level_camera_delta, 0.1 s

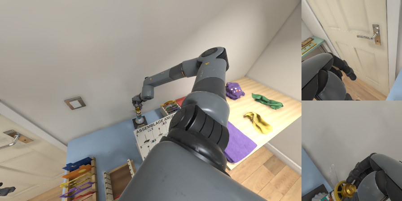R -98 581 518, 2 100 0, -69 1 72, 26, tips 17 24 123, 25 67 125, 6 67 125, -13 40 66. L -527 472 31, 6 96 28, 100 -4 -7, 26, tips 17 -17 123, 26 -75 125, 6 -43 75, -13 -40 66. Base. Head -55 45. Camera 803, 0 70 71, 100 0 0

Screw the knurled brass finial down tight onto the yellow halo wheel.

R500500499500505500495t500504500i500501500m500495500r500500500 L500500500500500500501t500500500i500500500m500499499r500500500 B500500500
